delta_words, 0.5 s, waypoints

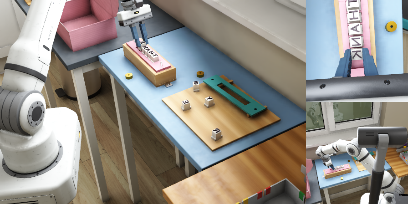R -110 791 1434, 17 94 -30, -88 0 -47, 19. Camera 877, -5 59 80, 100 9 0

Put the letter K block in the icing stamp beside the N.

R down 11 close 6
